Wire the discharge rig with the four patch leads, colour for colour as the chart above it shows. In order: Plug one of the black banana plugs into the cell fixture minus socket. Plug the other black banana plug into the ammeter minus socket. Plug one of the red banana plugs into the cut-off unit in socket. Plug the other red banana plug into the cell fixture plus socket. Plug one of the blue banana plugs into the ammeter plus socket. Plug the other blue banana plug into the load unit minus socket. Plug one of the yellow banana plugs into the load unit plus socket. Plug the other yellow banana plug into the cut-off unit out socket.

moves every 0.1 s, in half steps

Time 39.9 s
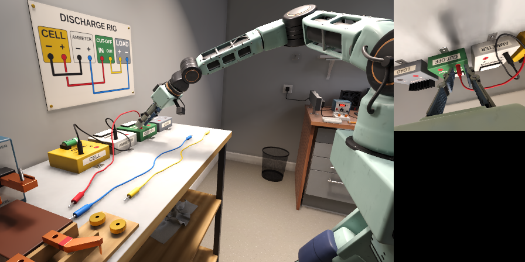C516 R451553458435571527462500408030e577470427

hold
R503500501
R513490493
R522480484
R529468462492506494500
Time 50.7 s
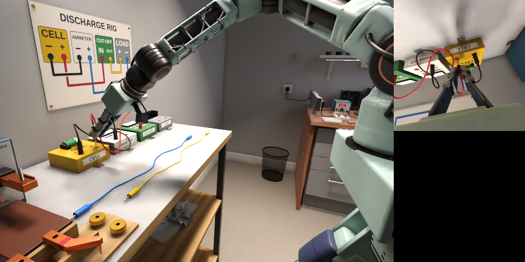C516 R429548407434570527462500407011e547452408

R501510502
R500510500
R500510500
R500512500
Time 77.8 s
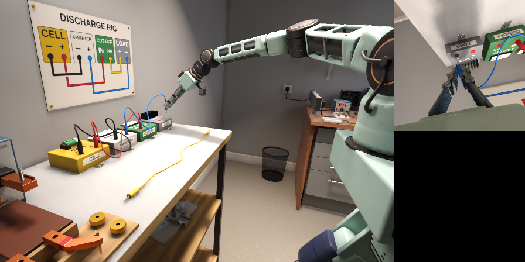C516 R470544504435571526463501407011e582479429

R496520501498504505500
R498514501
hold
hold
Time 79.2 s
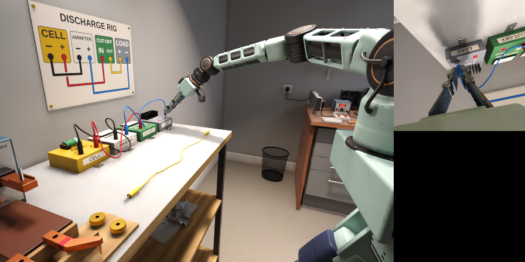C516 R470550504434571527462500407011e581482430

hold
R502504499
hold
hold
R502514499
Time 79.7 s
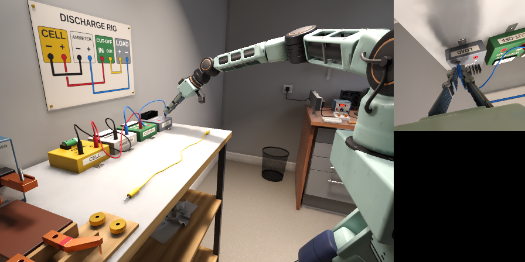C516 R470550504434570527462500407011e581483430

R501526497e496504499
R501532497e492504501
R502534495497500497500e488506502
R504540494494498494500e487510500
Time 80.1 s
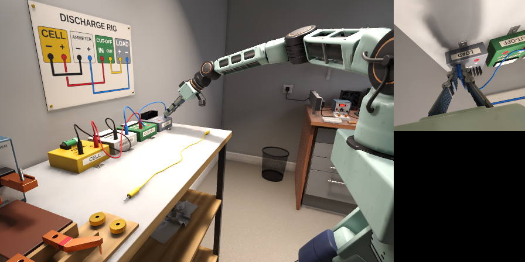C516 R470553504433569527462500408011e581483430

R504540494e487512500
Re489508500
R504532494
R501516497497500492500
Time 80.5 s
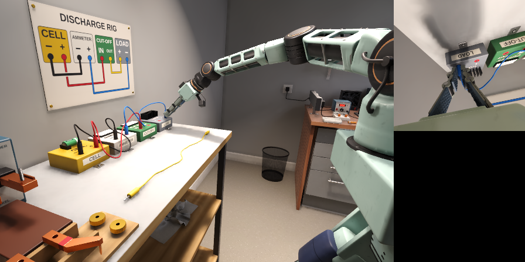C516 R470554504433569527462499407011e581483430

R500500500499500496500
R498496501
hold
R500496500502500499500
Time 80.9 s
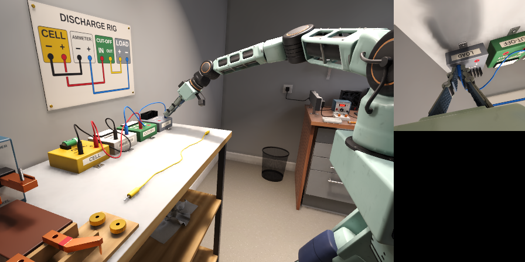C516 R470553504434571526462499407011e580482430

hold
hold
R500496500500500500519
hold
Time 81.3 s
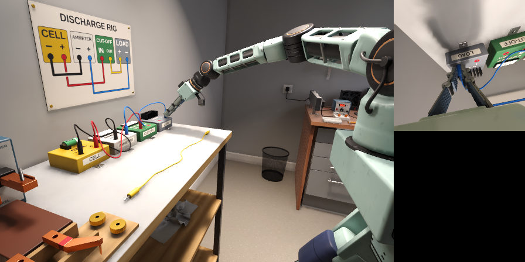C516 R470553504434571527462500407012e580482430

hold
hold
R502500499
R513492495
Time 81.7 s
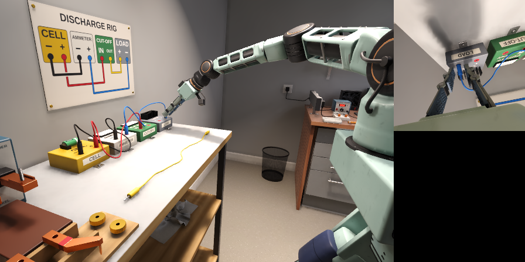C516 R470553504434570527462500407030e580482430

R526482489
R541470479504492492500
R553462471508484480500
R559462464512476468500
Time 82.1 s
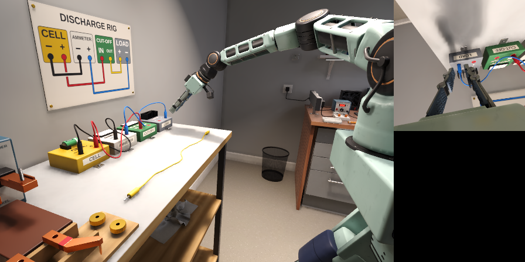C516 R478547500438574526468505406030e588473428

R558468460518468460500
R552476461518464455500
R546482463519464453500
R542488464519464453500
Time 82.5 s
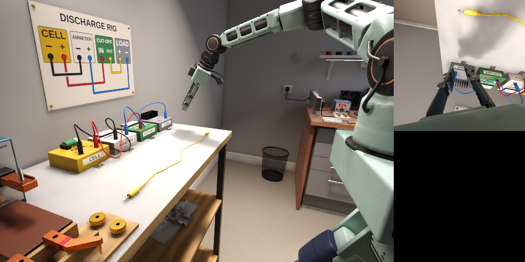C516 R491541490460588525501527404030e588459423

R538492463519464453500
R535496467519464453500
R530500466519464453500
R529506469519464453500
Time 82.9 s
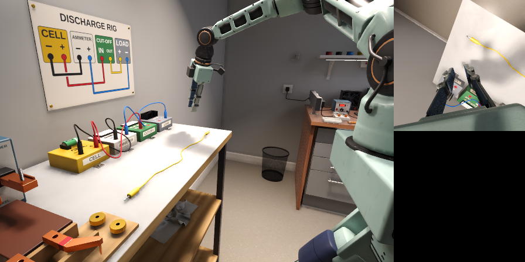C516 R499540483485594531538535414030e582449418

R527508469518466455500
R525512470518466455500
R525518470519464453500e469496492
R522524473519464453500e472506499
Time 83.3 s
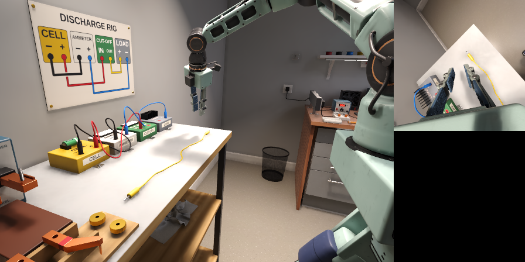C516 R505544476506589544570528434030e575445414

R521528476518466455500e472516506
R520534478520466455500e468520507
R519540483521466457500e470532513
R518546490516470461500e472542516
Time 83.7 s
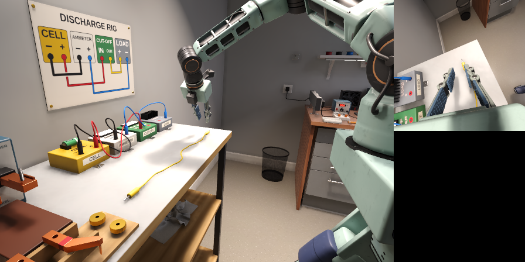C516 R509552472520577561590509458030e569450416

R514546497512476468500e480548522
R511544502508486480500e488542519
R508538506504494492500e494530513
R505526507
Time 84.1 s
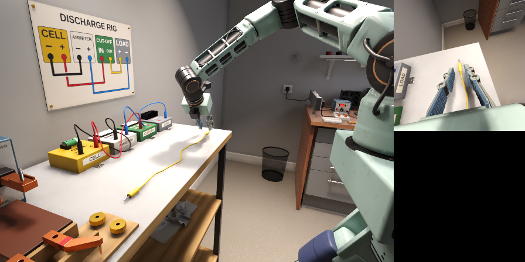C516 R511560473524571567594499467030e566459420

R502512506
hold
hold
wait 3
R501502502500502500494
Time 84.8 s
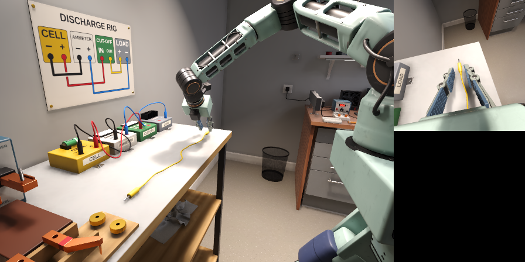C516 R512561474524571566594500467030e566460420

R502504506
R503506509500504500500
R505506509
R505506509501504502500
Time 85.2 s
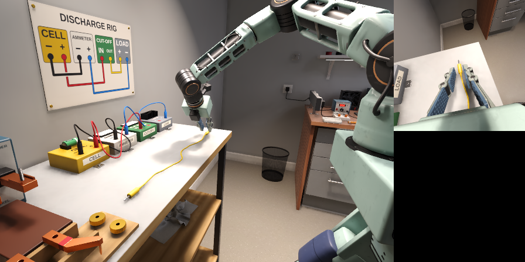C516 R512562475525571566594499465024e565461421

R503504509501504502500
R503506508
R502508506
R502510506
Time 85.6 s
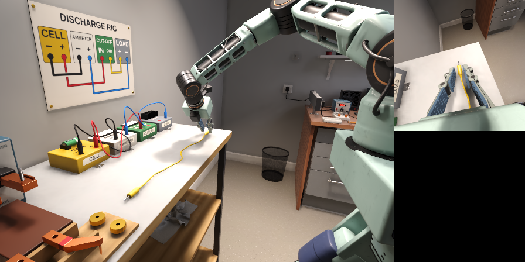C516 R513564477526571566593500463024e565462421

R501510504
R501510502
R501510504
R502512506
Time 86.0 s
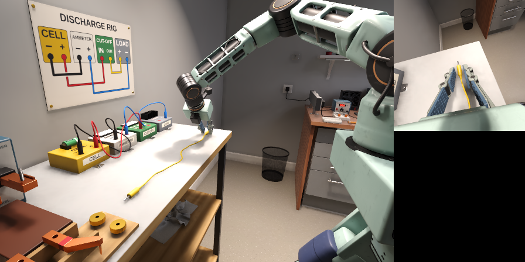C516 R513566478526571566593500463024e565464422

R501510504
R500500500
hold
hold
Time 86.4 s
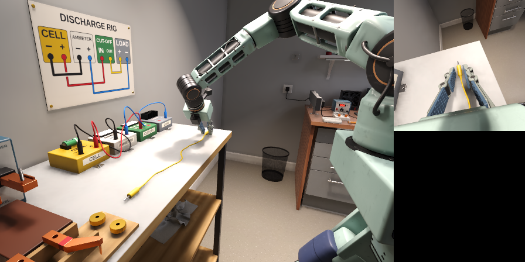C516 R513566478526571566593500463024e565464422

hold
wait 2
R500500500500500500476
hold
hold
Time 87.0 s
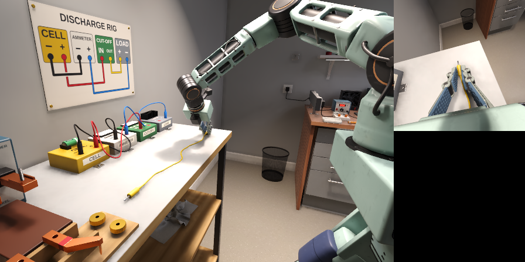C516 R513567478526571566593500463012e565464422

hold
hold
hold
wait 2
R498484501
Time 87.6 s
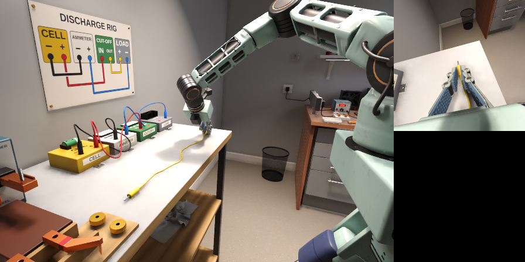C516 R513567478526571566593500463011e565464422

R496466501501502502500
R492444501495510510500
R482430502490518520500
R468422507486526532500
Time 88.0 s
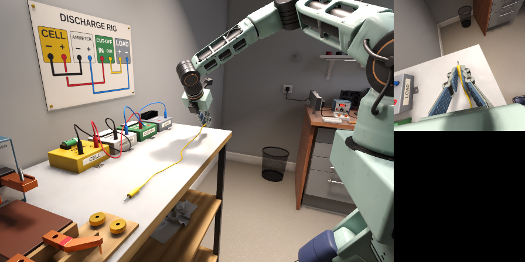C516 R511555478524575561590506457011e568458420

R458426508483532542500
R451438511482532545500
R447448512482532545500
R448460514483534542500
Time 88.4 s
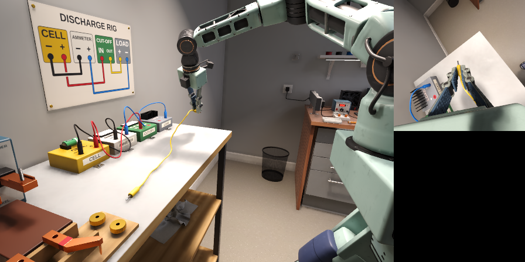C516 R502542480513587547574523437011e573456421

R446470515483534542500
R445478513484534544500
R448482514482534546500
R448488514484532544500
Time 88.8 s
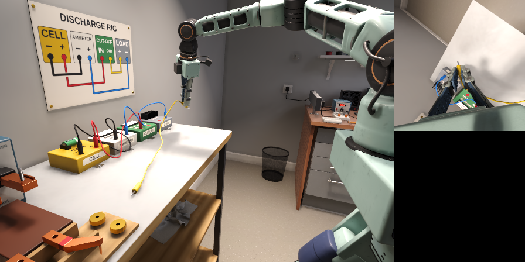C516 R489535483491594532541533415011e574461423

R448494516484532544500
R448498516484534544500
R452502515482534545500
R453510512482532545500
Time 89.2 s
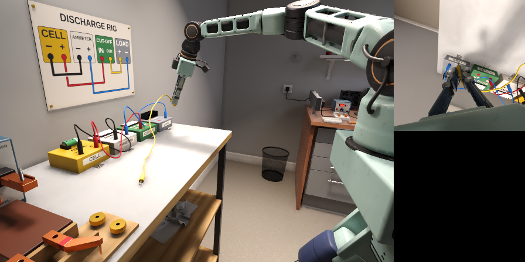C516 R478535487467591524507528404011e577467426

R456514513484532544500
R458520513484534544500e526518508
R462524513484534544500e523508505
R470528511484528539500e520508503
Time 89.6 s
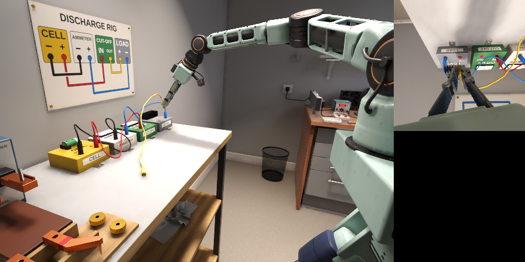C516 R468539490445580524475512404011e582472428

R479532507486522532500
R486532507493516522500
R491530503497508510500
R496520499499504503500
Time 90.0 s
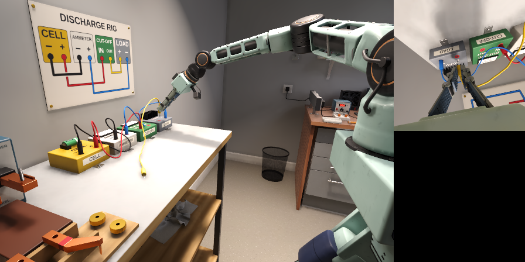C516 R465545491435571526462500407011e584476429

R500512500
R500504500500500500500
hold
hold
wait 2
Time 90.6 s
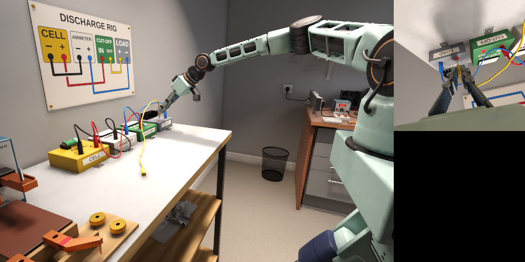C516 R465547491435571527461499408011e584476429

R500504500
R500508500
R497510499
R497510499
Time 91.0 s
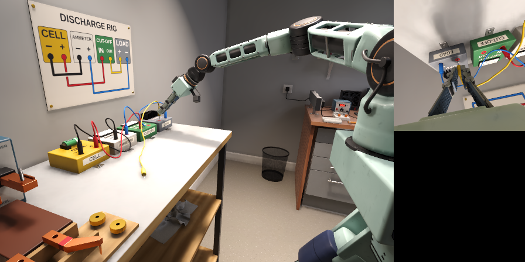C516 R465548491435571527462500408011e583477429

R500510500
R500512500
R500512500e497498499
hold
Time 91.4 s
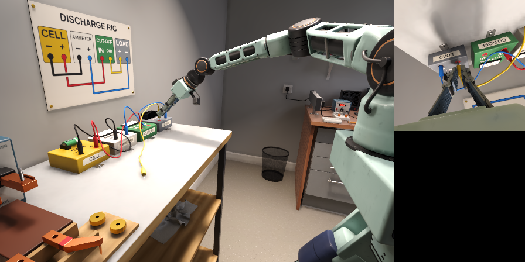C516 R464550491435571527461500408011e583477429

R502504499
hold
hold
R500514500
R501526497500500500500
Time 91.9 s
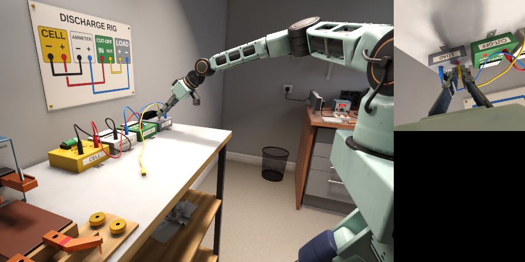C516 R464551491435571527462500408011e583478429

R503532497497500499500
R504534494
R504540494495500493500
R504538494
